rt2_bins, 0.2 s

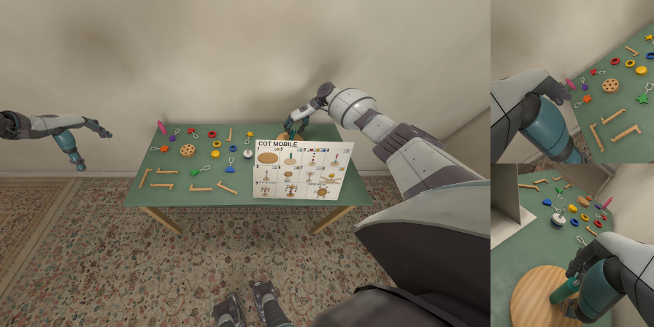R 725 -543 107, 0 1 -100, 32 95 1, 38, tips 21 29 153, 34 87 154, 9 87 154. L 660 332 358, 1 0 -100, -92 39 0, 119, tips 22 14 152, 30 -130 154, 6 -130 154. Base. Head -20 54. Camera 145 -25 776, 55 -20 -81, -34 -94 0

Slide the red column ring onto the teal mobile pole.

0 126 131 153 128 128 124 173 128 128 128 128 128 128 128 128 128 128 128 128 128 128 128 0 128 128 128 128 128 128 128 128 128 128 128 128 128 128
